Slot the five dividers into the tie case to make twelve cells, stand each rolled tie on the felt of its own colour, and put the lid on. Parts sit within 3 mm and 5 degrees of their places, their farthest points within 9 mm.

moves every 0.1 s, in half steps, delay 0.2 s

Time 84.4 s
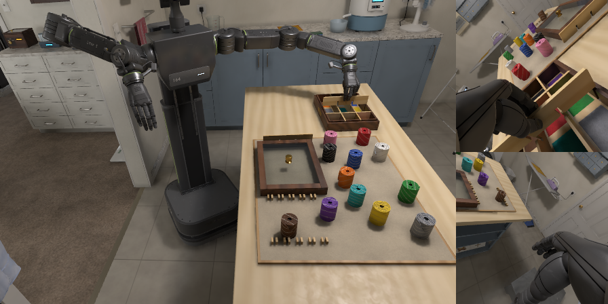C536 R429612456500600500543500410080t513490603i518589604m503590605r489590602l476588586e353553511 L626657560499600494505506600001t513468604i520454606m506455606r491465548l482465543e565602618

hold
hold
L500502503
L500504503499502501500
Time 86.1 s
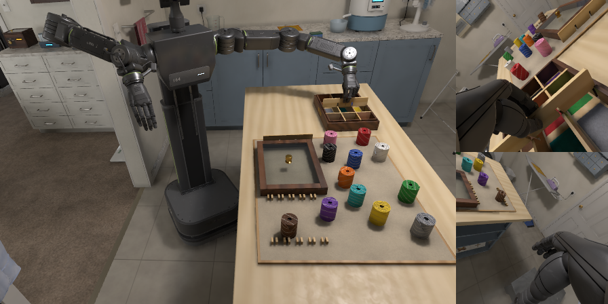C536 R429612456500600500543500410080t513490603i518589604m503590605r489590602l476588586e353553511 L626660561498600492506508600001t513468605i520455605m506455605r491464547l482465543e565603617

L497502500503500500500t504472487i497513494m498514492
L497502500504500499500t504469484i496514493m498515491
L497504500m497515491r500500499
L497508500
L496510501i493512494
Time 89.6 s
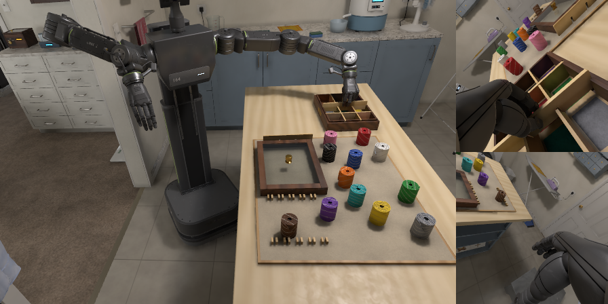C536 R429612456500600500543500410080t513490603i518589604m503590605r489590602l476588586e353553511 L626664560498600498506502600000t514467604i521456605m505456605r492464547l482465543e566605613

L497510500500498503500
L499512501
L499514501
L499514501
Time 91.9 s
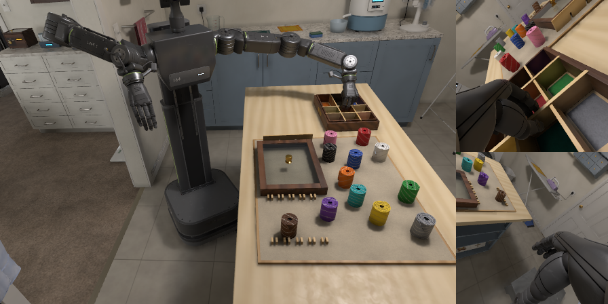C536 R429612456500600500543500410080t513490603i518589604m503590605r489590602l476588586e353553511 L626668560496600499505502600007t513472605i521452605m506453606r492464547l482465543e566606612

L419426445t500501500i499498500l500501504
L395446428r500500503
L383468418500500497500r500500502
L376484413r500500502l500500501
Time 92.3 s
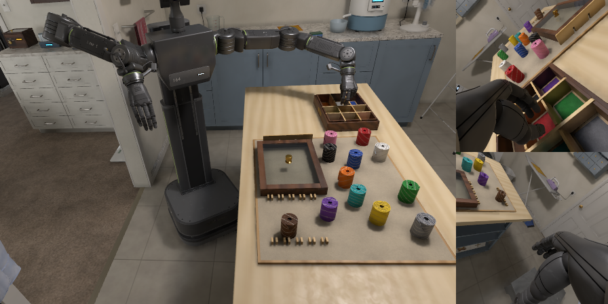C536 R429612456500600500543500410080t513490603i518589604m503590605r489590602l476588586e353553511 L618656554496600499505501600017t513476604i520447605m506446605r492466553l482467548e565600622

L373494410
L372498412
L370500410500500500500r500500501l501500501
L370500410
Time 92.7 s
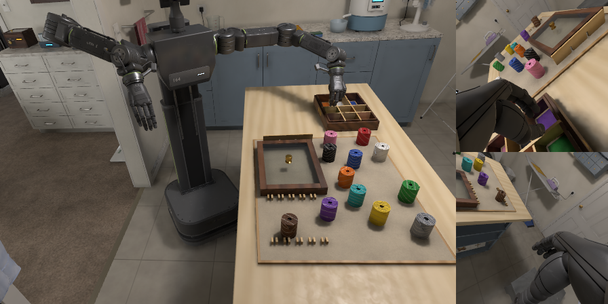C536 R429612456500600500543500410080t513490603i518589604m503590605r489590602l476588586e353553511 L600653541498600500505500600017t513475604i520447605m506446605r492466555l481467549e564599625

L372500409i500499500e511498462
L373500410499498499500
L373500410l500501500
L373502413
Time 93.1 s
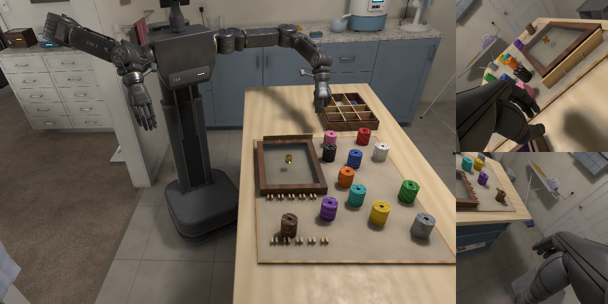C536 R429612456500600500543500410080t513490603i518589604m503590605r489590602l476588586e353553511 L581653528498600500505500600017t513475604i520446605m506446605r492466556l482467550e565600620

L374506415
L385512421500500500500e507502422
L399518430m500499500e503508424
L425524449e501506439
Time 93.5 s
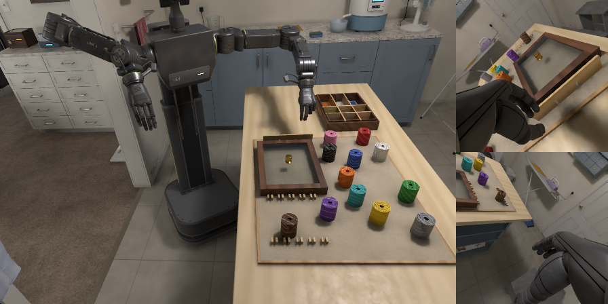C536 R429612456500600500543500410080t513490603i518589604m503590605r489590602l476588586e353553511 L565653516499600500504500600017t513476604i520446605m506446605r492466556l482468550e566600613

L452528468500498500500
L472524485
hold
hold
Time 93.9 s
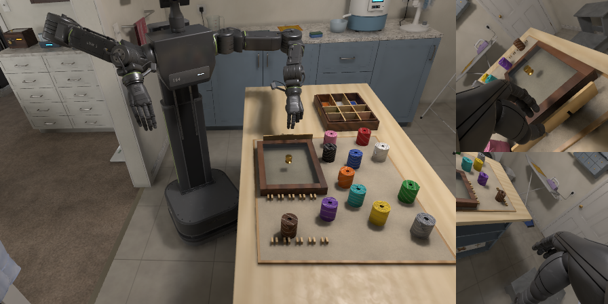C536 R429612456500600500543500410080t513490603i518589604m503590605r489590602l476588586e353553511 L551657506499600501504499600018t513476604i520446605m506445605r492466556l482468550e566602601

hold
hold
hold
L503516503
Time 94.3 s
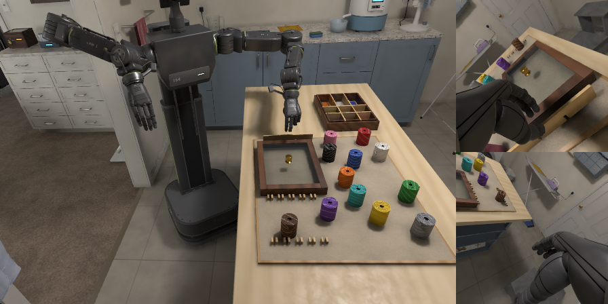C536 R429612456500600500543500410080t513490603i518589604m503590605r489590602l476588586e353553511 L550658506499600500503500600018t513476604i520446605m506445605r492466556l482468550e566602601

L504532502
L504550502
L503558503t500498500i500501500m500502500
L500554503t500496500i500503500m500505500
L500544503
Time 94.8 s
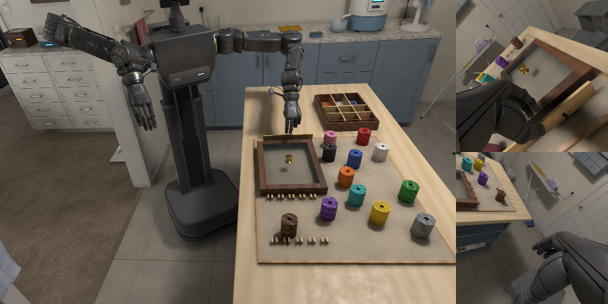C536 R429612456500600500543500410080t513490603i518589604m503590605r489590602l476588586e353553511 L551663506499600501503500600018t513476604i520446605m506445605r492466556l482468550e566604600

Lt500496500i500503500m500505500
Lt500496500i500503500m500505500
Lt500496500i500503500m500504500
Lt500496500i500504500m500505500
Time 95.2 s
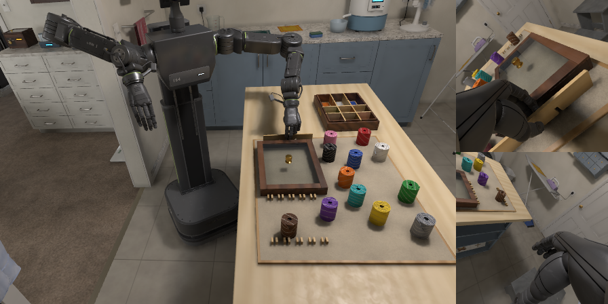C536 R429612456500600500543500410080t513490603i518589604m503590605r489590602l476588586e353553511 L551669506499600500503500600009t513471604i520449605m506451605r492466556l482468550e566606600

Lm500501500
Lt500501500i500504501m499500500
Li500504501
Li500505500
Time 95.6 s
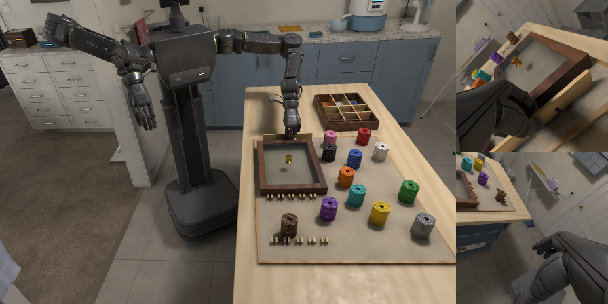C536 R429612456500600500543500410080t513490603i518589604m503590605r489590602l476588586e353553511 L551669506499600500503500600003t513469605i520453605m506453606r492466556l482468550e566606600

L500500503t500494499i499502499m500503499
L500486503t501488497i499502498m500505498r500500498l500499499
L501466504t501486496i499503498m500505498l501500498
L507434507i499505498m500505498r500500497
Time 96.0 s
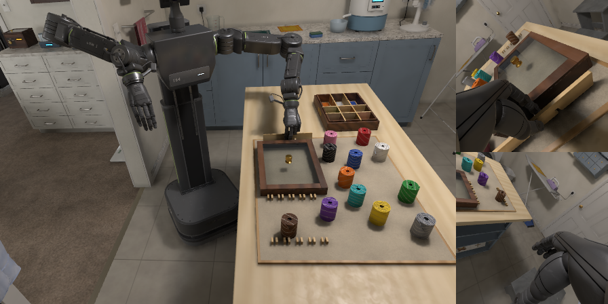C536 R429612456500600500543500410080t513490603i518589604m503590605r489590602l476588586e353553511 L551669506499600500503500600003t513470605i520455606m505454605r492466556l482468550e566606600

L515408516t500490497i499506498l501500498
L537394537m499506497r500500498l501500498
L559398560r500500498
L582420582r500500498l500500498
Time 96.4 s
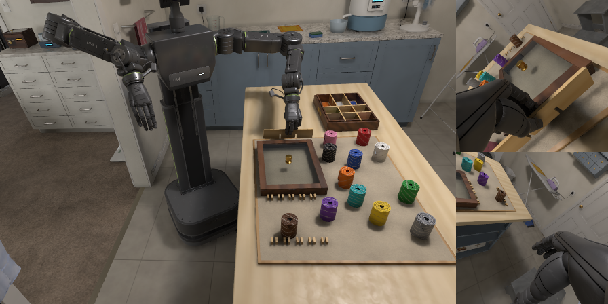C536 R429612456500600500543500410080t513490603i518589604m503590605r489590602l476588586e353553511 L552660507499600500503500600001t513467605i520454606m506454606r492466553l483467547e566602604

L600448599
L611472607t501490496r500500498l500500498
L615488612
L616496613
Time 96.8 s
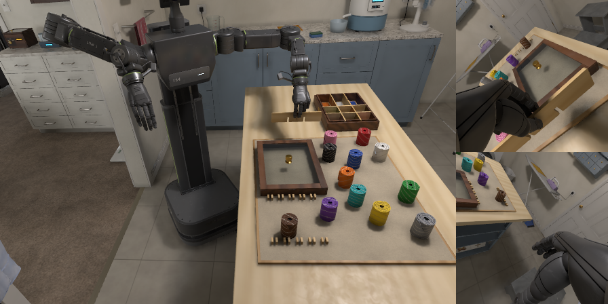C536 R429612456500600500543500410080t513490603i518589604m503590605r489590602l476588586e353553511 L564648519499600500503500600001t513468605i520454606m505454605r492466551l482467545e565599618

L616500613r500499498l500499499
L615502615
L615502615
L615500615
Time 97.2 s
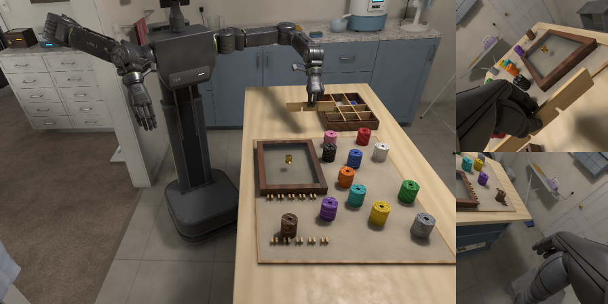C536 R429612456500600500543500410080t513490603i518589604m503590605r489590602l476588586e353553511 L582647535499600500503500600001t513468604i520454606m505454605r492466549l482467544e562598630

L616500613
L616500613t501490497r499499499l500499499
L616502613
L615506615
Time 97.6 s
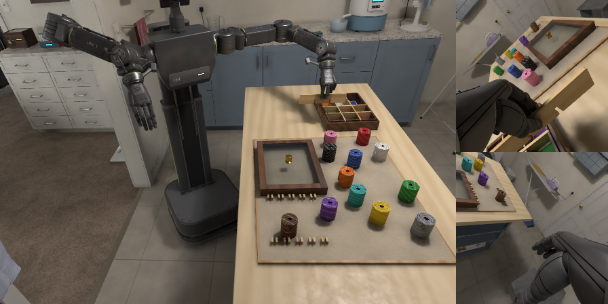C536 R429612456500600500543500410080t513490603i518589604m503590605r489590602l476588586e353553511 L597647550499600500503500600001t513468604i520454606m505454605r492466548l482466544e561597634

L612514612
L601530600
L583544584
L556554557
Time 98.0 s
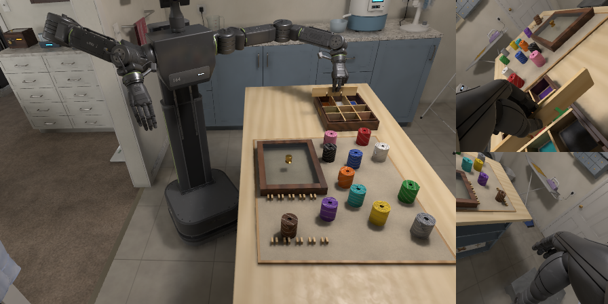C536 R429612456500600500543500410080t513490603i518589604m503590605r489590602l476588586e353553511 L617648569499600500503500600001t513468605i520454606m505454605r491465547l482465543e561597633

L533552535
L515538516
L504522507
hold
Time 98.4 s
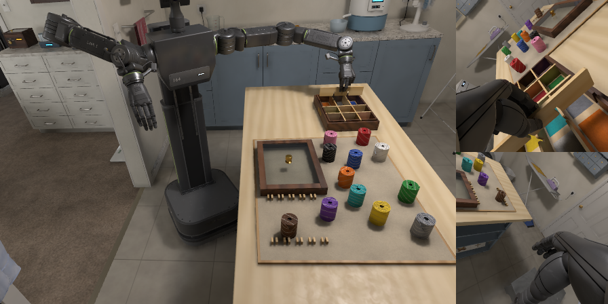C536 R430612456500600500543500410080t513490603i518589604m503590605r489590602l476588586e353553511 L626655578499600500503500600001t513468605i520454606m505454605r491465547l482465543e563600627

hold
hold
hold
hold
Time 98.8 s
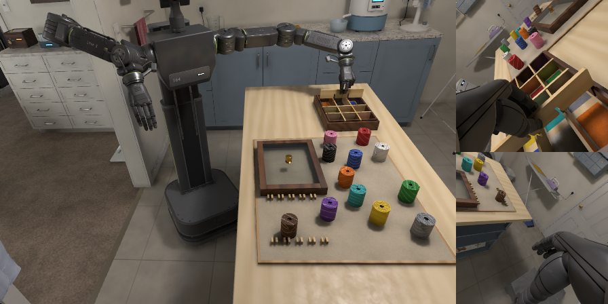C536 R429612456500600500543500410080t513490603i518589604m503590605r489590602l476588586e353553511 L627657578499600500503500600001t513468605i520454606m505454605r491465547l482465543e563600627

L497502497500504497500
L496504493502506496500i498506497r500499500
hold
hold
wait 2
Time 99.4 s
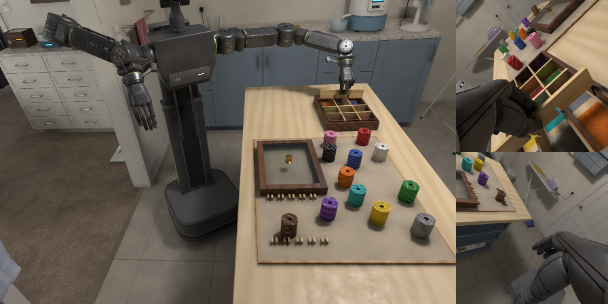C536 R429612456500600500543500410080t513490603i518589604m503590605r489590602l476588586e353553511 L626657577501600501506499600001t513468605i520454605m505455605r491464547l482465543e563600627

L499502501
L497504500501500499500
L497506500504498496500
L496506501
L496506501
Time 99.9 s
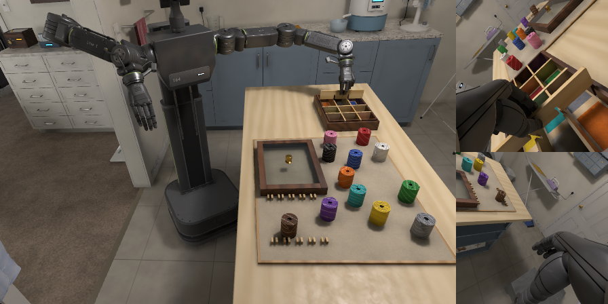C536 R429612456500600500543500410080t513490603i518589604m503590605r489590602l476588586e353553511 L626657577502600502506498600001t513468605i520454605m505455605r491464547l482465543e563600627

L496506501
L499508501
L499508501
L499508501
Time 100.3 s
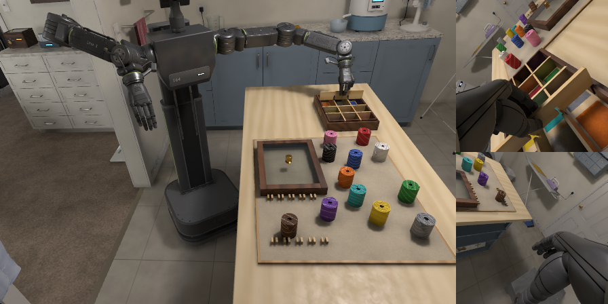C536 R429612456500600500543500410080t513490603i518589604m503590605r489590602l476588586e353553511 L626658577503600503505497600001t513468605i520454605m505455605r491464547l482465543e563600628

L499510501
L499510501
hold
hold
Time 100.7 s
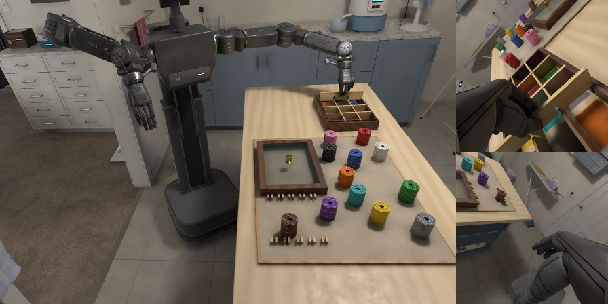C536 R429612456500600500543500410080t513490603i518589604m503590605r489590602l476588586e353553511 L626660577503600503505497600001t513468605i520454605m505455605r491464547l482465543e563600627

hold
Lt501487495i499507498m500507496
Lt502478490i498511496m500511494l500500501
L500502500501500499500t504471484i497515493m499515491
L500504500
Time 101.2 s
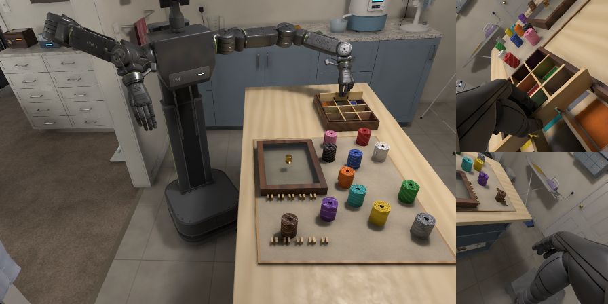C536 R429612456500600500543500410080t513490603i518589604m503590605r489590602l476588586e353553511 L626660577503600503505497600000t513468604i520454605m505455605r491464547l482465543e563600627

L497506500i497515493
L499510501t503472485l500500499
L499512501
L499514501
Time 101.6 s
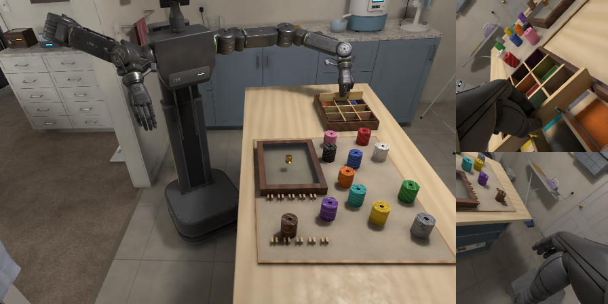C536 R429612456500600500543500410080t513490603i518589604m503590605r489590602l476588586e353553511 L626660577503600504505496600000t513467604i519455605m506455605r491464547l481465543e563600627

L499514501
hold
hold
hold
